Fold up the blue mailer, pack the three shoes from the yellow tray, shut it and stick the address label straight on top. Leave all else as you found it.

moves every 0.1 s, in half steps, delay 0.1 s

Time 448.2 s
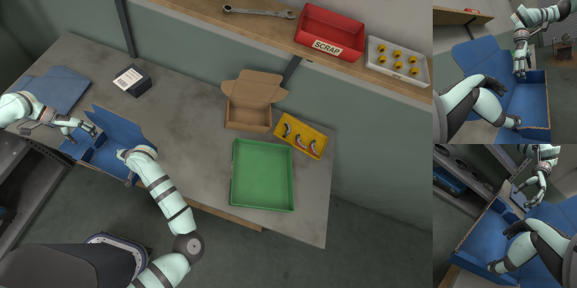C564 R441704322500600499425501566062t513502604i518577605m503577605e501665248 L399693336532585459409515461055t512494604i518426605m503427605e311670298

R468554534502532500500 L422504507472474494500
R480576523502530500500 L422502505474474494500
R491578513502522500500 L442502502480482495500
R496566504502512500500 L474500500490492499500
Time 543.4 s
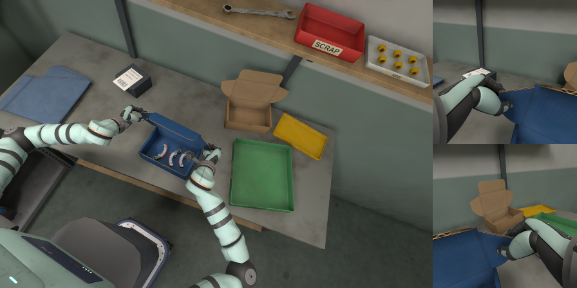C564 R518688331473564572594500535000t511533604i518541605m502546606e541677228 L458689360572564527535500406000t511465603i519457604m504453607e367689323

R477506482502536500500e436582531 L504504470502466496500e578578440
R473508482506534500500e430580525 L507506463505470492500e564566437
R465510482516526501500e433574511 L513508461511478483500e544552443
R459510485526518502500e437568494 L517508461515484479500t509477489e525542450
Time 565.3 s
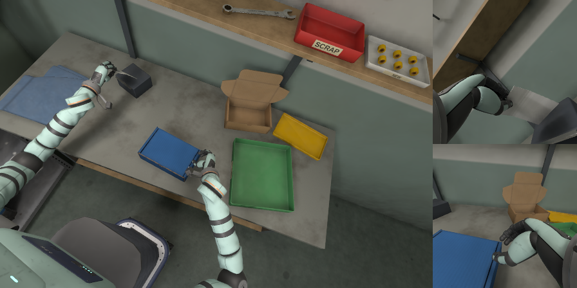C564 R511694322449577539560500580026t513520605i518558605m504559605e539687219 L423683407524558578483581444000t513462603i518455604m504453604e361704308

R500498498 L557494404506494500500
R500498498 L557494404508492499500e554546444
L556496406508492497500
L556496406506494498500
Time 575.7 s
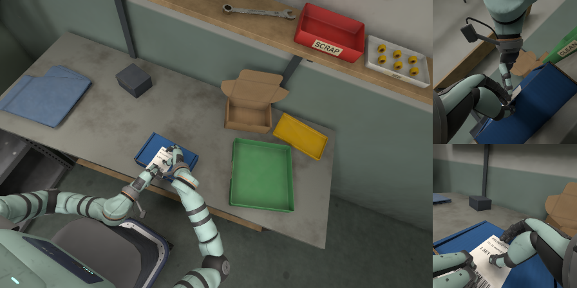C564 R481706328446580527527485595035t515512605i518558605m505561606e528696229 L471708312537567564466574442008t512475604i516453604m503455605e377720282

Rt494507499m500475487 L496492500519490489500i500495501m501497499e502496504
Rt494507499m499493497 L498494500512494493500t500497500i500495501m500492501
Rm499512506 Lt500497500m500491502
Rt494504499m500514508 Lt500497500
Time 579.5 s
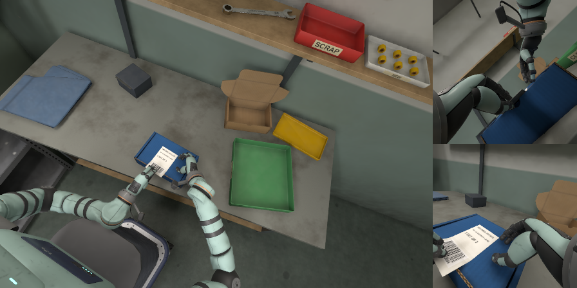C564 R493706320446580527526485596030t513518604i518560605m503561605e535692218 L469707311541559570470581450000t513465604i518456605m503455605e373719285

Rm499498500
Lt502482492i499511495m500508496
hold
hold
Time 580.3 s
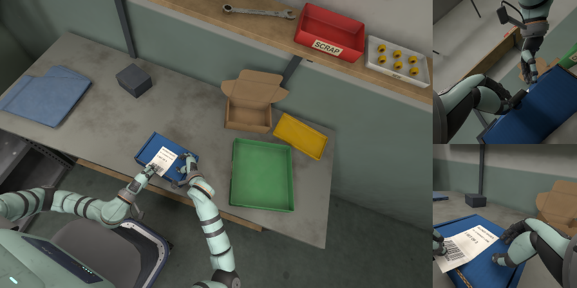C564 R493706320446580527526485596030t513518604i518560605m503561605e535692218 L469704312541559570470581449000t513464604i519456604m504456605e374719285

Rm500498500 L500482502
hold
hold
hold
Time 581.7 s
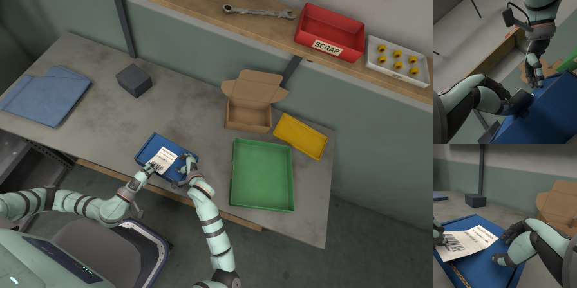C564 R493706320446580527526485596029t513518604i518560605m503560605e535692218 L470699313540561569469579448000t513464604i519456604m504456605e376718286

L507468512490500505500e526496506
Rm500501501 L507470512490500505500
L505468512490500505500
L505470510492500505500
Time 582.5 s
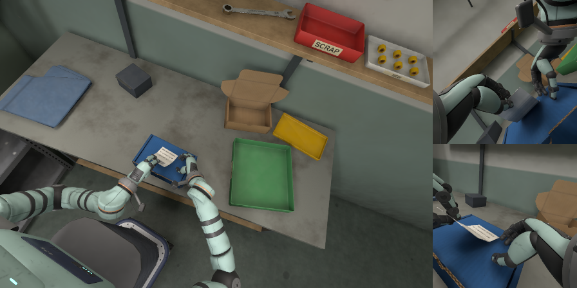C564 R493706320446580527526486596029t513518604i518560605m503559605e535692218 L472692316537568563465573441000t513463604i517455604m504456605e384717286

Rm499504502
Rm499505502
L498498502i502512495
hold
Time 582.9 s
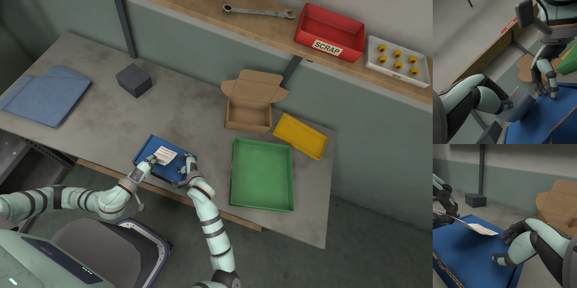C564 R493706320446580527526486596029t513518604i518560605m503559605e535692218 L472692316537568563465573441000t513463604i515455604m504457605e384717286

Rm499506502
L500498500
hold
Rm500507502
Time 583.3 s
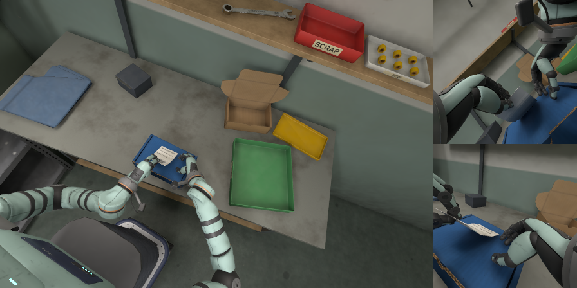C564 R493706320446580527526486596029t513518604i518560605m503559605e535692218 L472692316537568563465573441000t513463604i518455605m504456605e384717286

L502498504506498496500
L507494512517496491500
L507502512525494486500
L504518500525494486500
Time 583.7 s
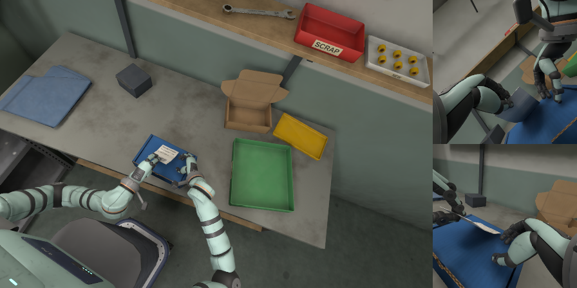C564 R494706320446580527526486596030t513518604i518560605m504561605e535692218 L474693318540556573473583451000t513463604i518455605m504456605e383717289

L497530490521496488500e480500505
Rm499506501 L493536486513498491500
L493538486508500495500
Rm499505501 L493536486
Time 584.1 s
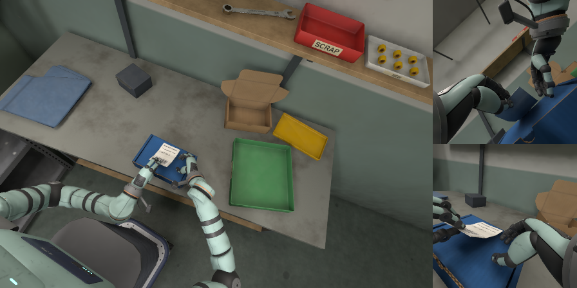C564 R494706320446580527526486596031t513518604i518560605m504562605e535692218 L473700316541547578478588459000t513463604i518455605m504456605e379717288

L493526490
Li498513494
Rm499503502 L498500498
hold
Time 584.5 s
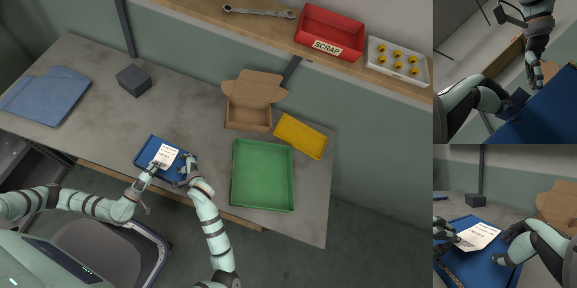C564 R494706320446580527526486596031t513518604i518560605m504562605e535692218 L473703314541547578478588459000t512463604i514455604m504457605e377718287

Rm499502501
R496494502i500499500m499500500
R494482506t500506499i500496499m500497499
R479474518t501513497i499491498m500494498
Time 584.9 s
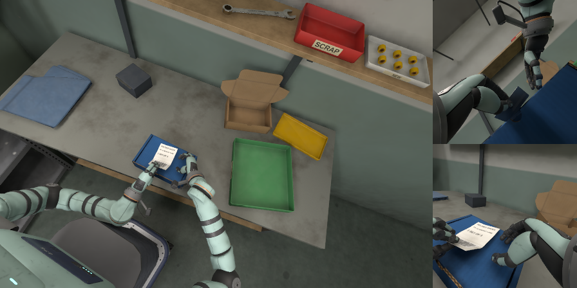C564 R493704321446580526526486596026t513521604i518558605m503561605e535692219 L473704315541547578478588459000t512463604i514455604m504457605e377718287

R456476535t502519495i499488497m501492498
R447488544t500497501i500502501m500499500 Lt502484492m500506497
R451498544500498500500
R464508533500496500500m500503501
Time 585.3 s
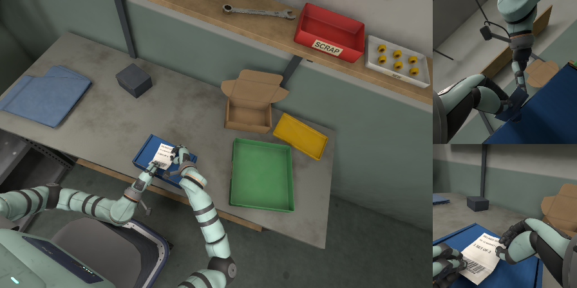C564 R484702329446580526525486596019t513525603i517555605m503557604e530692230 L472703315541547578478588459000t512463603i514455604m503457604e377718287

R481518515502494500500
R494516504502496500500i500501500
hold
hold
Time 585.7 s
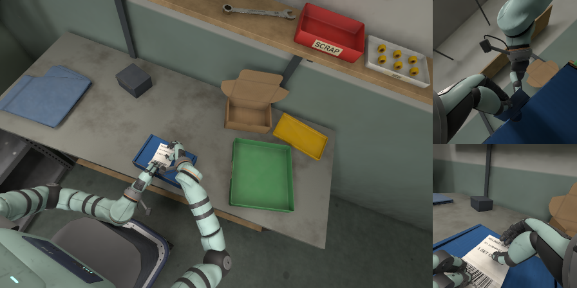C564 R482705332445580525522486596025t513521604i518558605m504559605e528693232 L473703315541547578478588459000t512464603i514456604m503457605e377718287

Rt499499500 Lt501483493
Rm500500501
R498500498500502500500 L498496500500502500500
R500500496500508500500 L494496500500508500500
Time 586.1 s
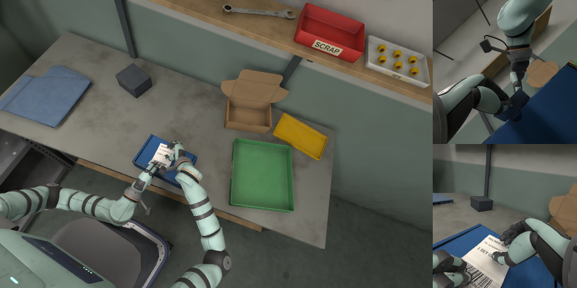C564 R482705332445580525523485596025t513520604i518558605m504558605e528693232 L473703315542547578477588459000t512464604i514456604m503457605e377718287

R500500496498512500500t499499501 L492498501500512500500
R502498496498514500500m499500500 L492498503500514500500
R502498496500510500500t499499501 L492498503500510498500
Rm499501500
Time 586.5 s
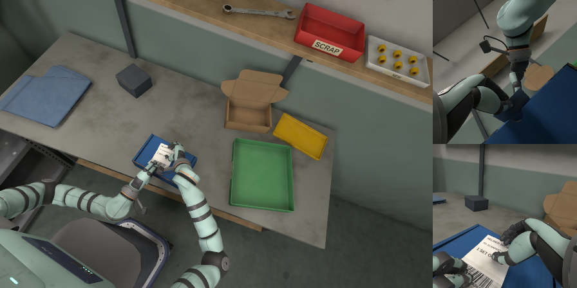C564 R482705331447580529531486594026t513520605i518558605m503558605e527695231 L472703315548547574474588461000t512464604i514456604m503457605e373716291

R500500498500502498500t498499500
L498496500
hold
R498494498t498497499i500502500m500503500 Lt500483493i502513494m501505498
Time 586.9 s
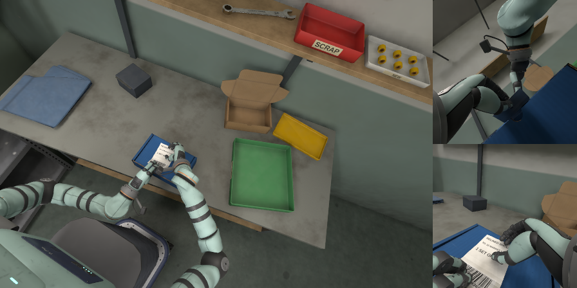C564 R482705331448580530532486594026t514520605i518558605m503559605e527695231 L472703315549547574474588461000t512464604i514456604m503457605e372716291

R500482498t497496499
R509478487500498500500i500502500m500502500
R524484470500494500500t500499500
R531496462500492500500t501501500m500499500
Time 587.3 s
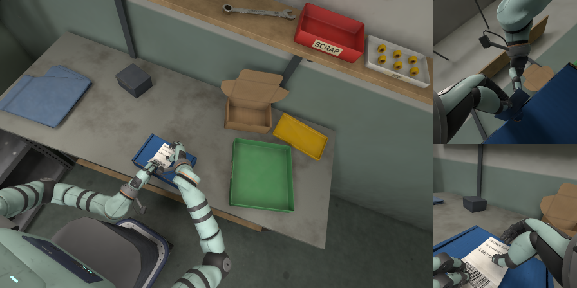C564 R486702327447580528529486595032t511517604i518560605m503561605e530693229 L471703315549547574474588461000t511464604i514456604m503457605e372716291

R532506464500494502500
R522516472500496500500t501501500
R511522485
R504518494 L500486506494500504500
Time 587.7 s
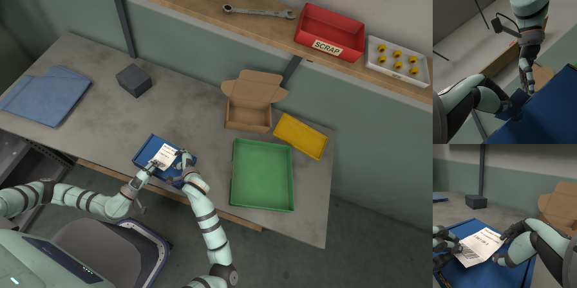C564 R490706322446580527527485595030t512518604i518561605m504561605e533693221 L472703315548548573474588460000t511464604i514456604m503457605e372716291

L503466518485500509500e517494515
R498506498498500500500 L506454526479500514500
L510454529477500516500
L512454527479500514500
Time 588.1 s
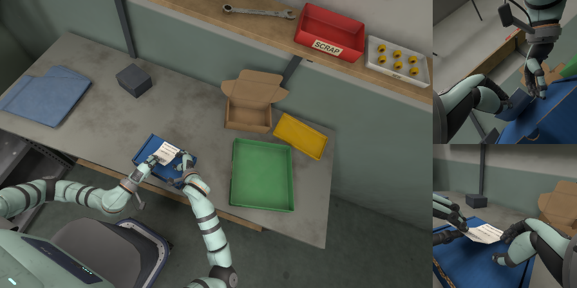C564 R490706322446580527526485595030t513519604i518561605m504561605e533693221 L473696320544561566466579449000t511464604i514456604m503457605e378715293

L510454521483502511500
Rt499499501 L505460516489502509500
L502468506496504502500e517490515
Rt499498501 L498484494508504495500t500484492i502514493
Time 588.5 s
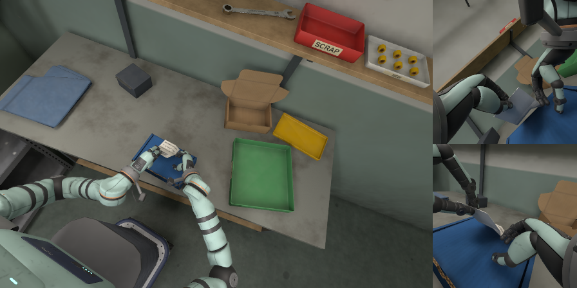C564 R490706322446580527526485595029t513519605i518561605m504562605e533693221 L475688323541569560461573444000t511464604i514456604m503457605e385713295

R498506500m499498500 L491506483517506487500
L488526475523506482500i501513494
L490540475525504482500i497508497m501507496
L492544476521502484500t500482492i496503499
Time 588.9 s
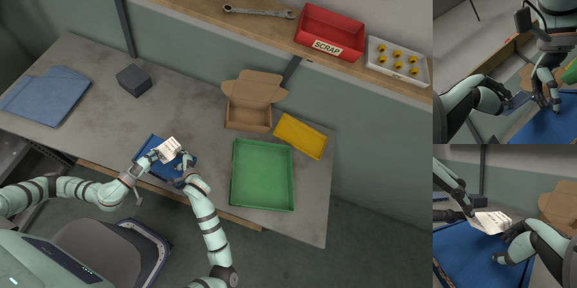C564 R490706322446580527526486595030t513519605i518560605m504561605e533693221 L473694318551552568469585458000t511465604i520458604m504455606e375714295

Rt498497500m499498500 L493544480513502491500t501482492m501508495e472504494
L493540484508500495500i498508496e479502493
Rm498498500 L493538488i499511495e485504489
L495528490t502484493
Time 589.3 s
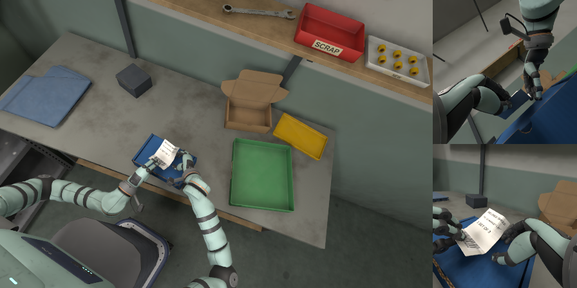C564 R490706322446580527526485595030t513518605i518560605m504561605e533693221 L472702316553547571472588463000t511464603i518456605m504456605e370715293

L498512494
Rt498497500
hold
hold
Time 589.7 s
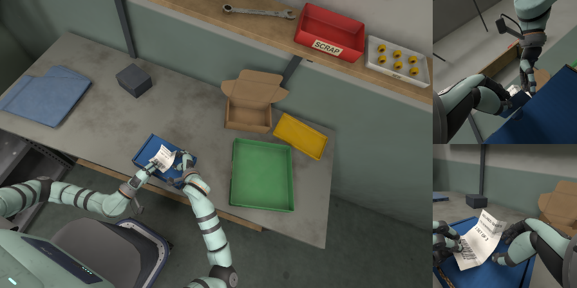C564 R490706322446580527526485595030t513518605i518560605m503561605e533693221 L472704315552547571472588462000t511464604i519457605m504456605e370716292

Rm499498501
Rt499498500
L500496498
Lt503484493i498509496
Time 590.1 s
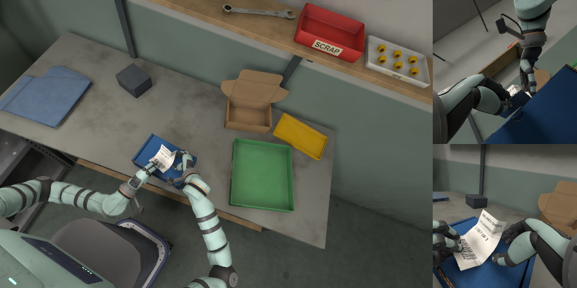C564 R490705322446580527526485595031t513517605i518560605m503561605e533693221 L472703315553547571472588462000t511464604i519457605m504456605e370716292

Rm500498500
hold
Li499510495
R498506498 L500496500
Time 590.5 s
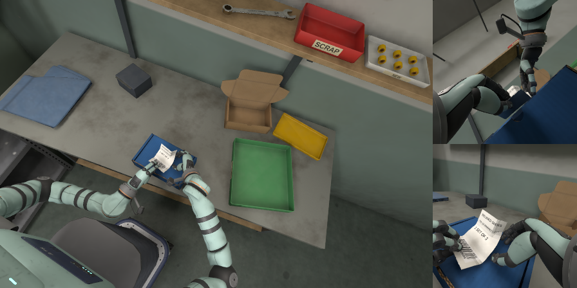C564 R490706322446580527526485595031t513517605i518560605m504561605e533693221 L472703315552547571472588462000t511464604i517457604m504456605e370716292

R502498496m499499500 L500492500500490500500
R506492496t499502500i500498500m499497500 L500488500500480500500
R515486491t500507499i500496499m500497499 L502492498500482500500
R525484484t502516497i500491498m501496499 L502498496500488500500t504484493
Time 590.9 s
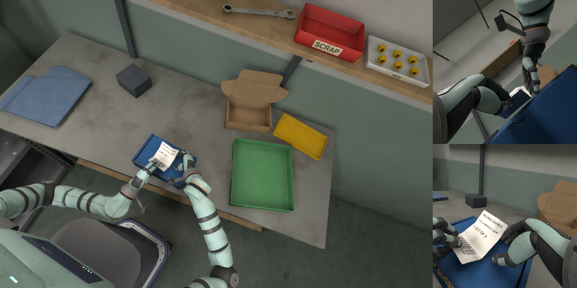C564 R492704321446580527526486595027t512519604i518559605m503558605e535692220 L472702315545547576476588459000t512464604i518457604m504456605e375718288

R531484482t502519495i500488497m501494498 L500502496500490500500
R527486482t500496501i500503501m500501501e513492481 L498502496500490498500
R515492489
L498500498
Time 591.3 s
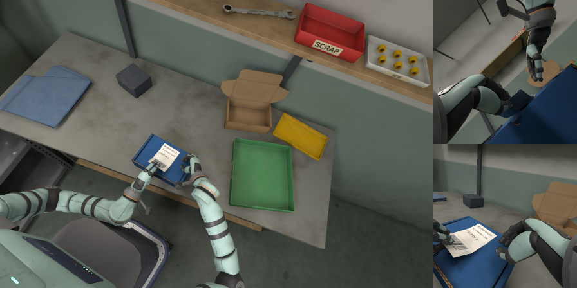C564 R498702318446580527526486595019t513525604i518556605m504557605e538690216 L472703315540547578479588458000t512464604i518457604m504456605e377719284

Rm500502500
R498496500
hold
hold
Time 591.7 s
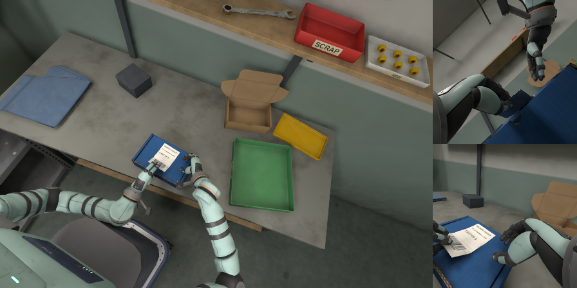C564 R498702318446580527526486595026t513520605i518559605m504559605e538690216 L472703315541547578479588458000t512464604i518457604m504456605e377719284

hold
L496498498t505483493m499508496
hold
hold
hold
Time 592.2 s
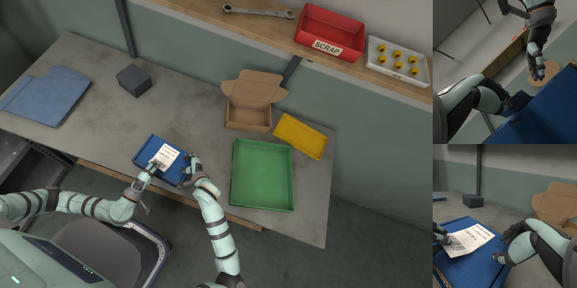C564 R498702318446580527526486595026t513520605i518559605m504559605e538690216 L472703315541547578479588458000t512464604i518457604m502456605e377719284

R469488522 L498496498500496500500m502507497
R443478546 L500496498500494500500
R432484553 L500498498500494500500
R433498549 L500498498500494500500m501508495
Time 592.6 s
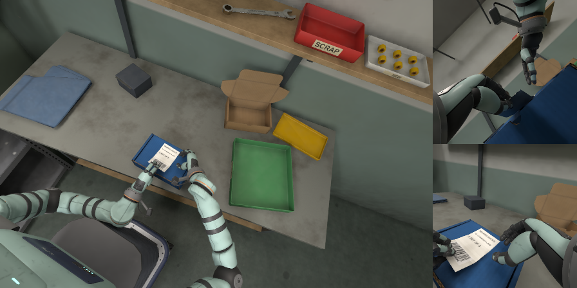C564 R491700325446580526526486595026t513520605i518559605m504559605e533690227 L472703315538547579480588457000t512464604i518457604m503455606e379720282

R458500527
R484498507
R498496498
hold
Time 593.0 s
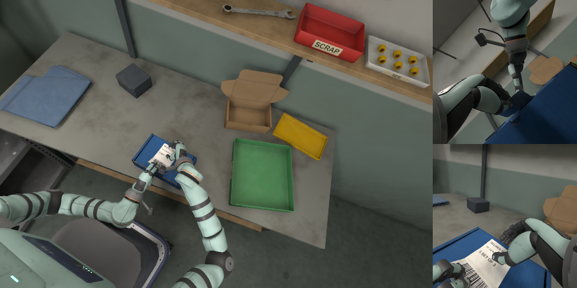C564 R483700330446580526526486595026t513520605i518559605m504559605e530691232 L472703315536547580480588457000t512464604i518457604m504455605e379720282

hold
hold
R500498498
R502498498
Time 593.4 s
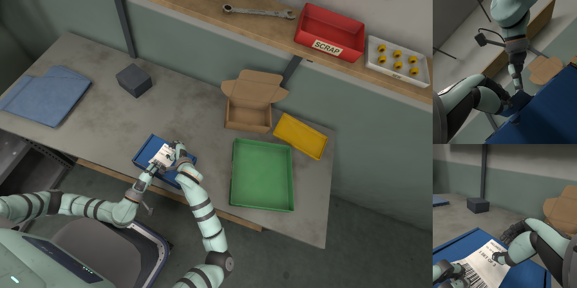C564 R483700330446580527526486595026t513520605i518559605m504559605e530691232 L472703315537547580480588457000t512464604i518457604m504455605e379720282

hold
hold
hold
R492512503
